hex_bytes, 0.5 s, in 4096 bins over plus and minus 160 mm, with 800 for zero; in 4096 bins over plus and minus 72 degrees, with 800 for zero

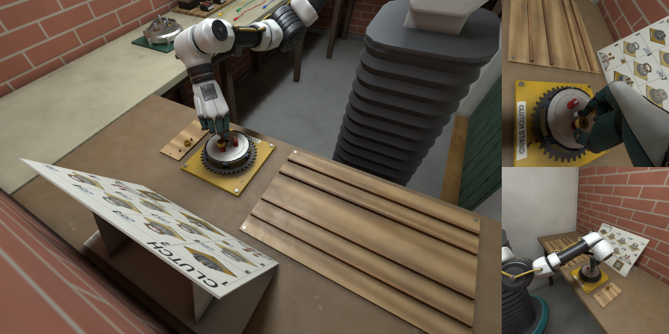R -105 472 533, 0 100 1, 35 1 -94, 13, tips 15 27 124, 15 66 125, 7 43 74, -10 41 65, -22 39 59. Base. Camera 558, -4 76 65, 100 6 0

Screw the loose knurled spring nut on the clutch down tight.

7FA7FF8018037FF6ADDF78008008008008008008008008008007F380A800800800800800800
